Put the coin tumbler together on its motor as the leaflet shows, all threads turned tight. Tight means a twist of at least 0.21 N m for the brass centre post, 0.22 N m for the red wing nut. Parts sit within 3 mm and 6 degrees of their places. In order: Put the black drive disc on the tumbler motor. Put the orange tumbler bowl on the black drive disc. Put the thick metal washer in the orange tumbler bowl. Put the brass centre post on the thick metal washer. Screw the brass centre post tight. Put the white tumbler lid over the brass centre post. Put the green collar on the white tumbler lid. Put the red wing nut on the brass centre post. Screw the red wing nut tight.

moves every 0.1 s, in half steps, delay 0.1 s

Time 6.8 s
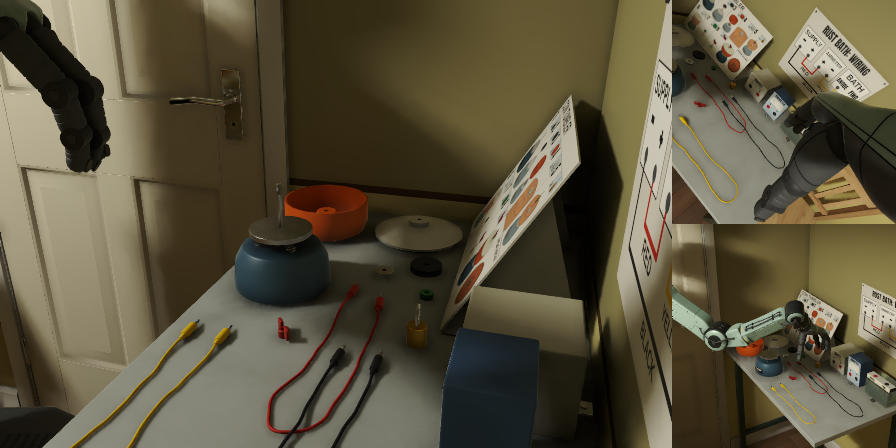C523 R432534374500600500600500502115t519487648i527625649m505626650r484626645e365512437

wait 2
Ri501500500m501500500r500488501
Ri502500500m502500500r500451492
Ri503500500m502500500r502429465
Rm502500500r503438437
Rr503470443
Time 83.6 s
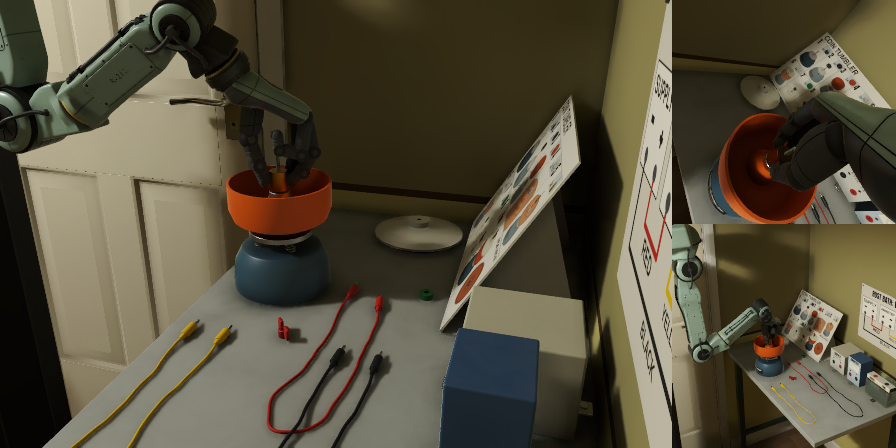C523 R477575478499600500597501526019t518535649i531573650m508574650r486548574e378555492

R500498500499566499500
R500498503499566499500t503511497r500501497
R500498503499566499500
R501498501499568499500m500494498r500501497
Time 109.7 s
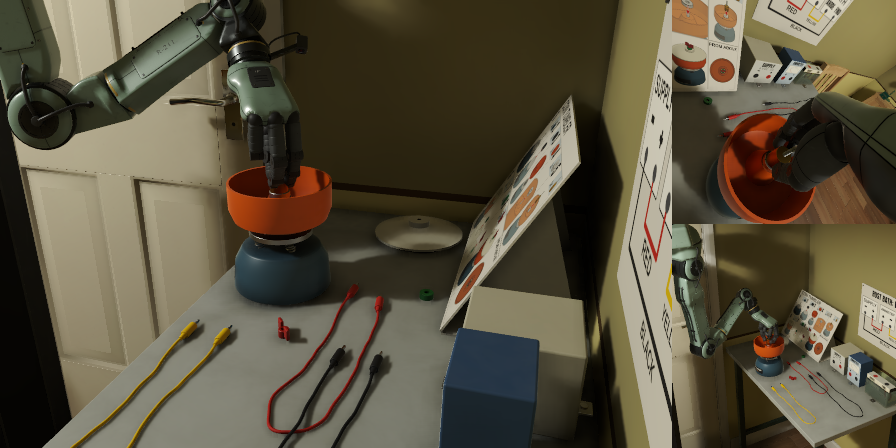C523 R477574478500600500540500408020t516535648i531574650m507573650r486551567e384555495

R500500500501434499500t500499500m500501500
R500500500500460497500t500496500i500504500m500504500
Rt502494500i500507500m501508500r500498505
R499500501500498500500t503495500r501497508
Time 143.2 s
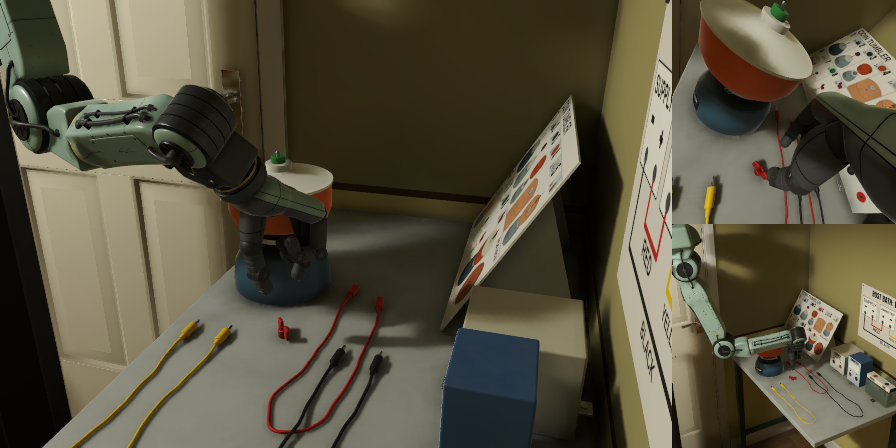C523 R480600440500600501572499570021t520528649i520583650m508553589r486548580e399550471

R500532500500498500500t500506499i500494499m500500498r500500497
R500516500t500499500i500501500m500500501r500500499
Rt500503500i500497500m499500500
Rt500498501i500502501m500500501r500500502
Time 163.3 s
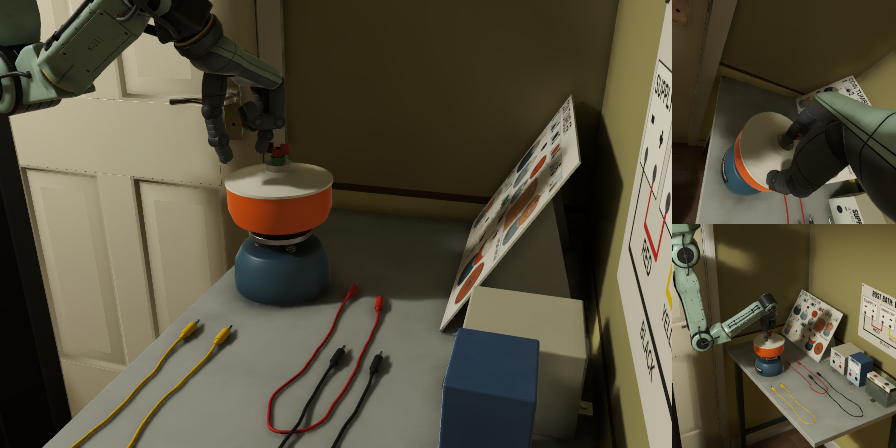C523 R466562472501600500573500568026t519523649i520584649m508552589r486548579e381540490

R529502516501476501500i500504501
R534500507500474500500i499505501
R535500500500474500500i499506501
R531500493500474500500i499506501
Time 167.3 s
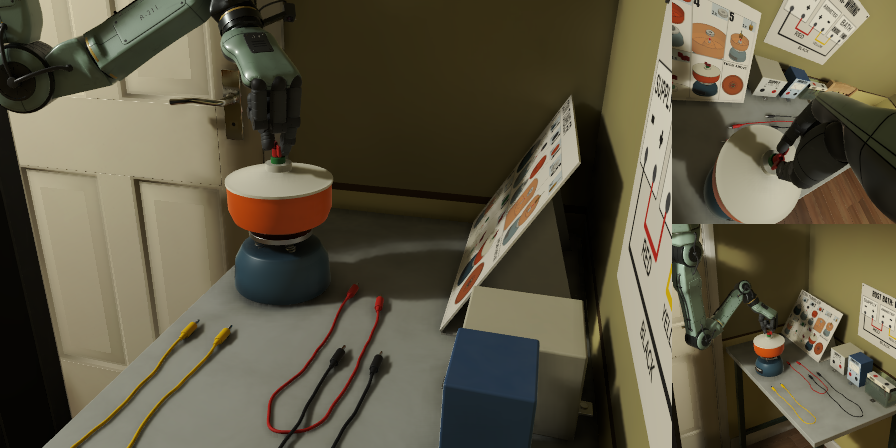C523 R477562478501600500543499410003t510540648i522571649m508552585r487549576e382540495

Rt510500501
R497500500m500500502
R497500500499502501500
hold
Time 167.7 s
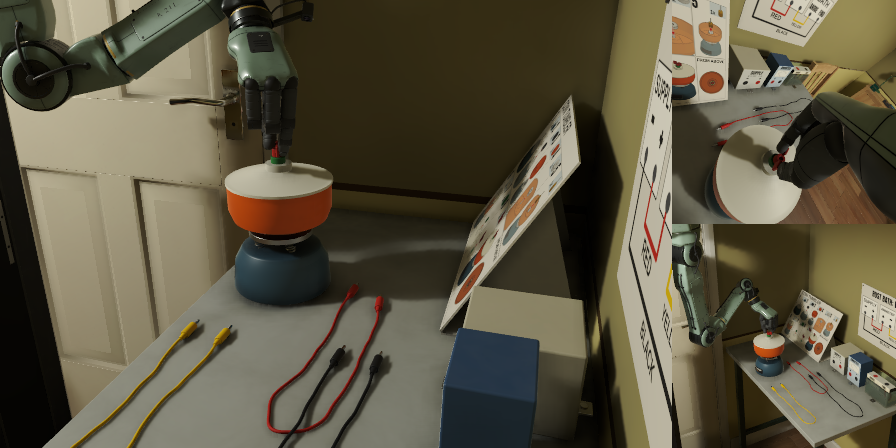C523 R477562477501600500528500404003t509540648i523571649m508552587r487549578e386540495

Rr500500501
Rt510500501i498502501
Rt510498501i498504501
Rt509494501i498508501m500500501r500500501
Rt509492501i498511500
Rt509491501i497512500m500500501
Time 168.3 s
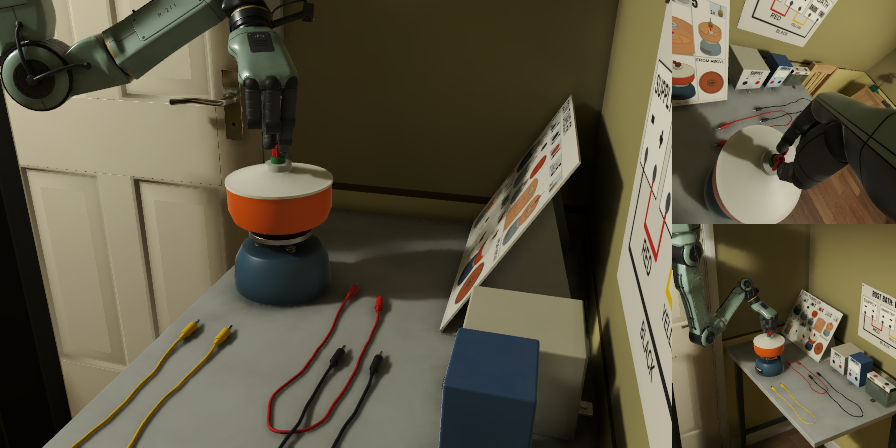C523 R477562477501600500528500404003t509539647i523570650m508552588r486549579e386540496

Rt511490502i497514501
Rt513491502i496515502
Rt515492502i495515502
Rt517492502i495516502
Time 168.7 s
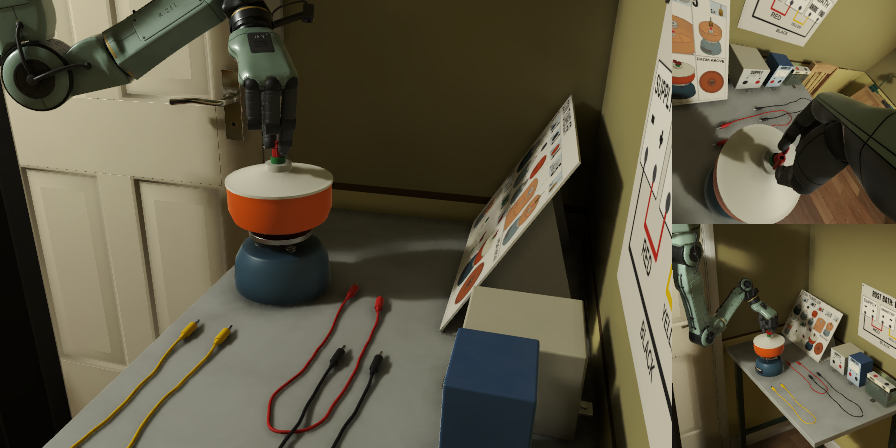C523 R477563478500600500528500404011t510534647i522575648m508552589r486549579e386540496

Rt506499500i496511501
R499498499t497503500i499500500
R500486500t494504500i501493500
R501470501500498500500t494504500
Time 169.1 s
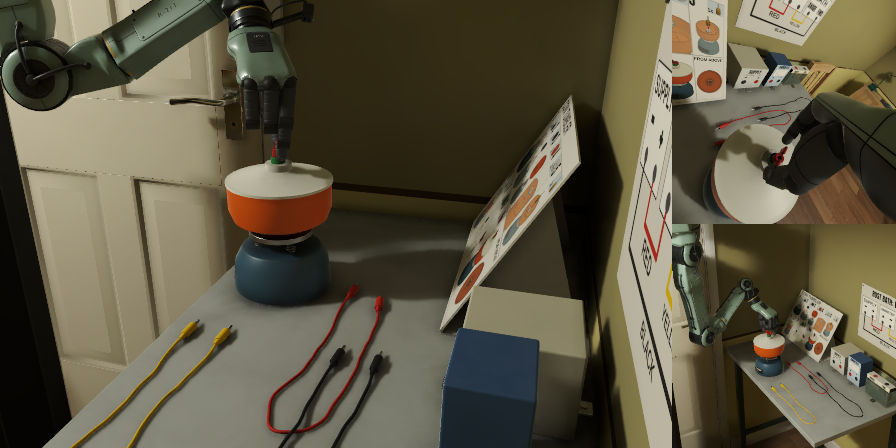C523 R477562477500600500527500404025t525527649i519590651m508552589r486549579e386540496

R501460501500486500500t496504499i501494499
R500458500500476500500
R499458499500470500500t500501500
R499458499500468500500t501499500
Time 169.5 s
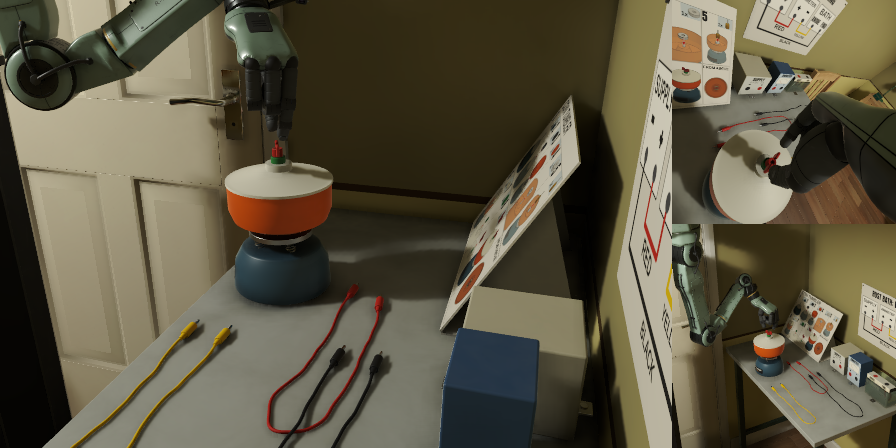C523 R477554478500600500536500407017t519531648i520582650m508552589r486549579e387540496

R500460500500470500500
R500466500500474500500
R500480500500484500500
R500494500500494500500
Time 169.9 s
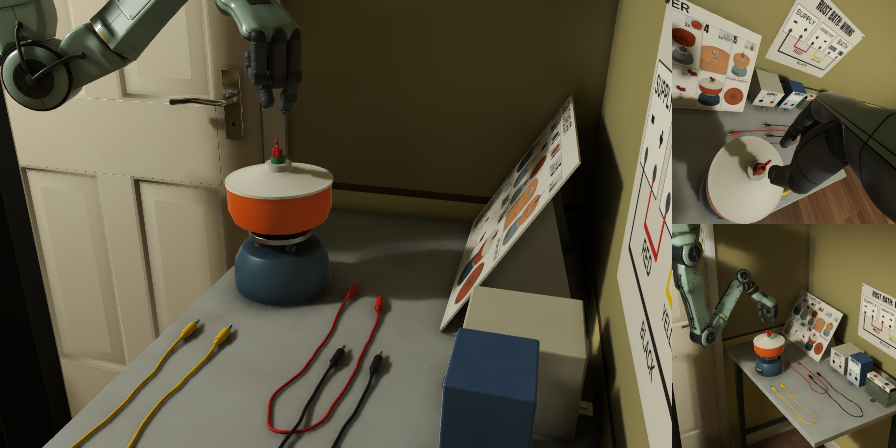C523 R477546477500600500556500417018t520530648i520582650m508552589r486549579e387540495

hold
hold
R501486493500492500500t500495500i499505500
R501470484500484500500t500492500i499508500
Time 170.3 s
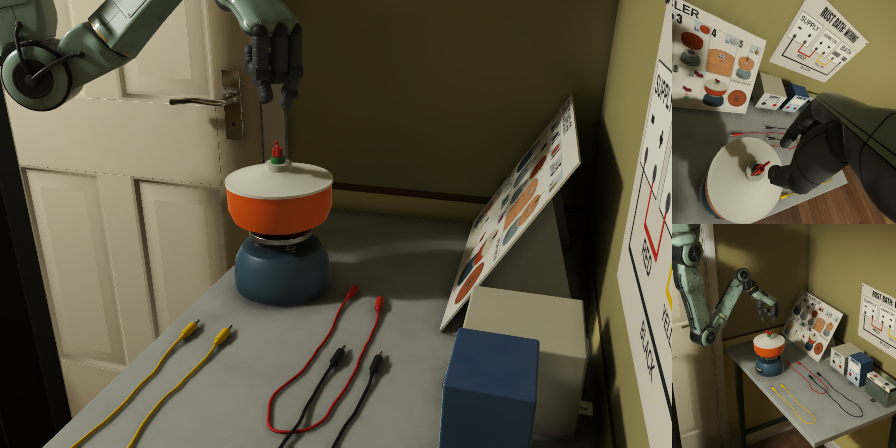C523 R477545477500600500558500419018t520530648i520582650m508552589r486549579e387540495

R500458476500478500500t500490500i499510500
R499452472500474500500
R500454473500476500500
R500462479500480500500
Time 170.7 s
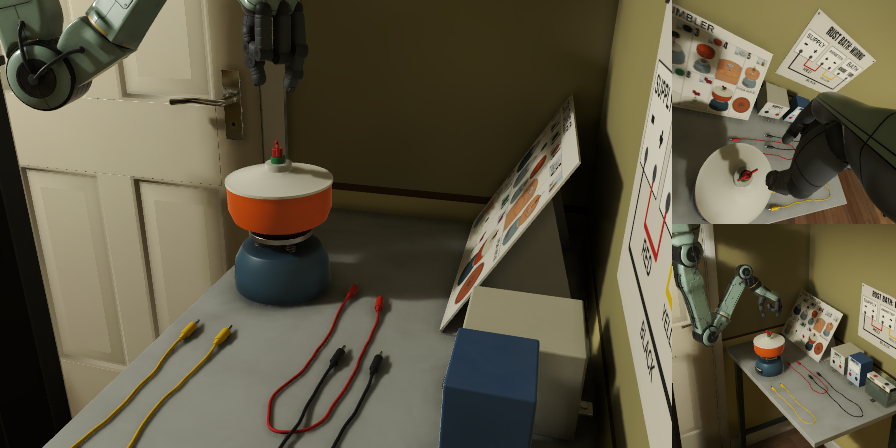C523 R477536473500600500571500429032t519521648i519592650m508552589r486549579e391539493

R499478489500488500500
R500492497
hold
hold
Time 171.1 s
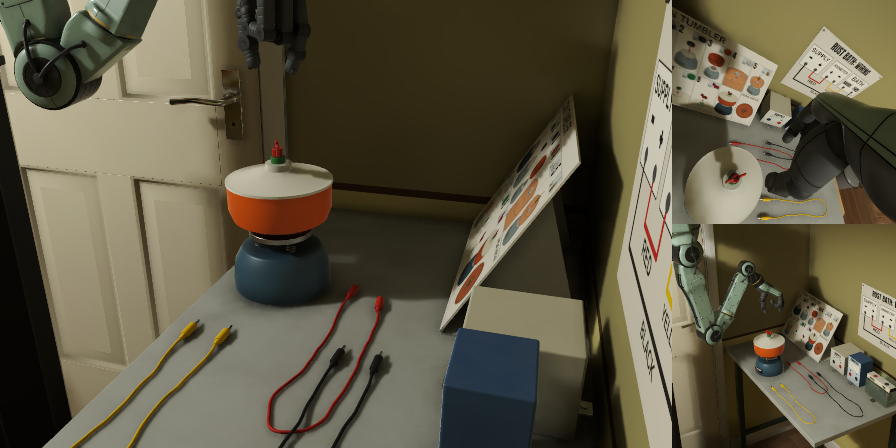C523 R477531470500600500577500437034t519520648i519593650m508552589r486549579e394538492

hold
hold
hold
hold
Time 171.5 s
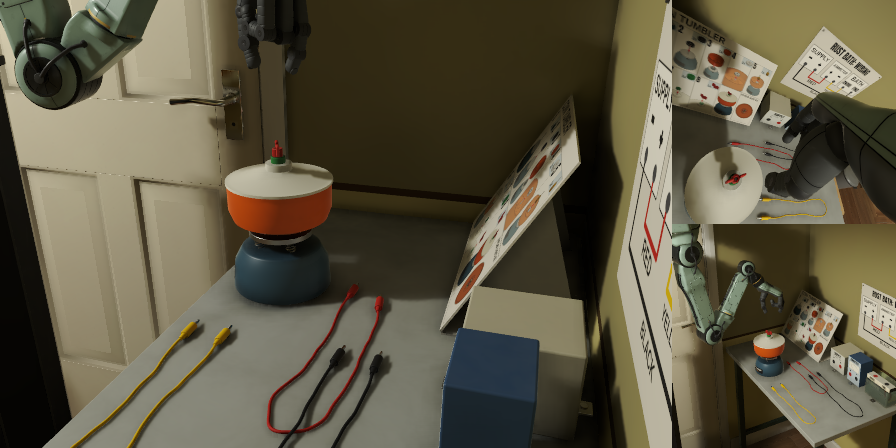C523 R477531470500600500577500437034t519520648i519593650m508552589r486549579e394538492

hold
hold
hold
hold
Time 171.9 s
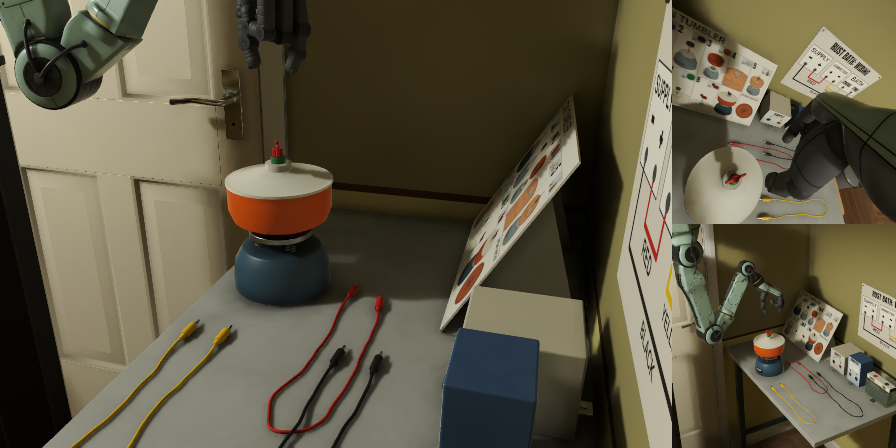C523 R477531470500600500577500436034t519520648i519593650m508552589r486549579e394538492

done
